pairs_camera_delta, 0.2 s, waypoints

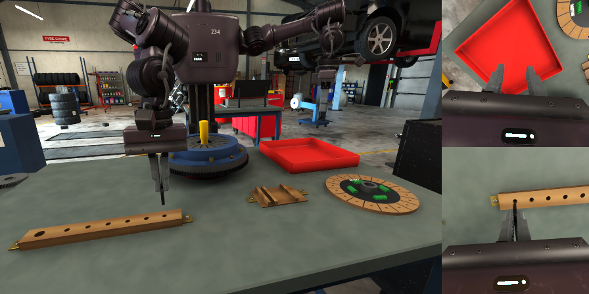R -121 76 434, 2 96 26, -97 8 -22, 5. L 352 -137 732, 1 95 30, -45 27 -85, 37. Base. Camera 1135, -1 -96 -29

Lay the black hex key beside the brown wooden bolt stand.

R: position x=+1 y=+4 z=+1 grip=-5 | L: position x=+0 y=+0 z=+0
